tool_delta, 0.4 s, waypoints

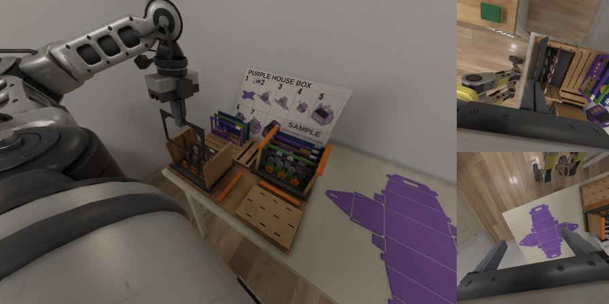R 437 56 -77, 0 100 0, -73 0 68, 110. L -131 235 355, -6 99 -9, 58 11 80, 2. Base. Head 43 45. Camera 483, 0 71 71, 100 0 0

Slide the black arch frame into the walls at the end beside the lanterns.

R500500500 L500500510501500500498
